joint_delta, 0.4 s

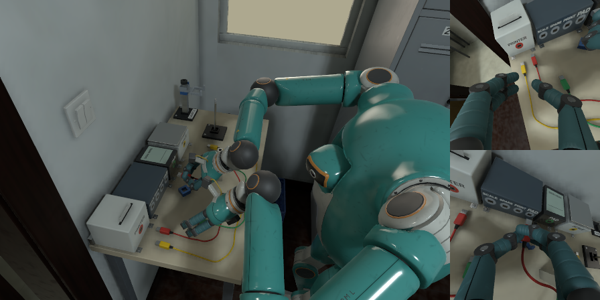R joints 87 19 -74 96 35 -102 158, 521 35 117, 71 -18 -68, 18 -89 42, 0, tips 0 -9 144, 12 -6 141, -12 13 147. L joints 51 59 -43 137 -144 96 -40, 453 195 125, 67 2 -74, -29 -91 -28, 20, tips 0 19 146, 12 -18 147, -12 -18 147. Torso joints 484. Base. Camera 300 606 745, 15 -74 -65, -97 -23 4

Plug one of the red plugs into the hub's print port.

R473450459375460584482500t500526484i500489492m500467481 L498499498498499497499501t500500500i500500500m500500500 T501 B500500500
